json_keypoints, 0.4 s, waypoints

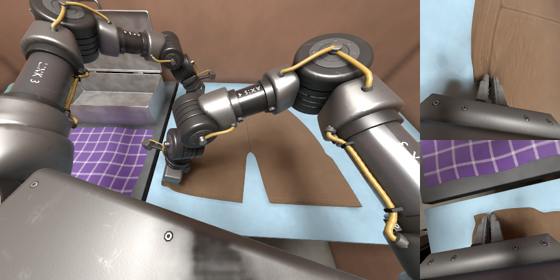R 271 213 869, -10 38 -92, 97 25 0, 6. L 615 190 869, 11 -39 -91, -97 -25 0, 8. Base. Head 17 54. Camera 119 21 1350, 56 17 -81, 30 -96 0
{"right": {"points": [283.2, 168.3, 979.1, 258.6, 210.2, 868.6, 284.1, 216.8, 868.6]}, "left": {"points": [602.6, 236.9, 978.2, 601.9, 186.2, 868.5, 629.0, 193.3, 868.6]}, "base": [0.0, 0.0, 0.000], "head": [0.300, 0.949]}

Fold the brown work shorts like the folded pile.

{"right": {"points": [285.2, 160.0, 1018.9, 262.3, 204.9, 909.4, 283.0, 210.3, 909.4]}, "left": {"points": [603.3, 231.4, 1004.4, 605.3, 184.0, 893.6, 626.7, 189.6, 893.8]}, "head": [0.301, 0.949]}
